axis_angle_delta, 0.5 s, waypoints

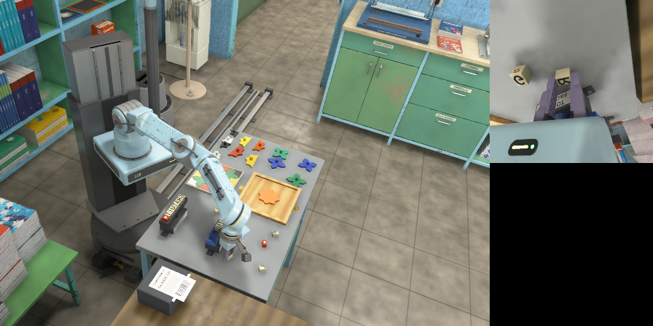R 782 -48 24, 1 -7 -100, 12 -99 7, 20. Base. Camera 1369 -629 1140, -53 54 -65, 64 76 11

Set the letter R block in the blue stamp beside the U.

position: -0.5 -0.1 5.0; rotation: 0.04 -0.04 1.00 12.9; gripper: 1.0
base: 0.0 0.0 0.0
